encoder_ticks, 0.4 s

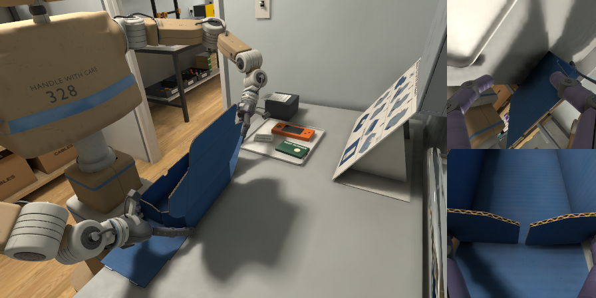R joints 63 35 -83 74 -44 27 125, 427 -94 18, -3 82 -58, 100 4 0, 126, tips 0 -82 141, 0 84 140. L joints 83 55 -106 78 -37 40 -103, 441 264 55, 7 -75 -66, 64 -47 60, 67, tips 0 42 146, 0 -42 146. Torso joints 459. Base. Camera 838 -388 525, -48 69 -54, 85 53 -8
2769,2449,1105,2892,1548,2360,3468,126,0,-82,141,0,84,140,2992,2672,838,2941,1632,2508,876,67,0,42,146,0,-42,146,459,0,0,2048

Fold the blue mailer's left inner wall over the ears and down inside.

2769,2450,1106,2894,1549,2359,3468,126,0,-82,142,0,82,141,2912,2737,875,3089,1879,2367,617,67,0,43,146,0,-42,146,459,0,0,2048
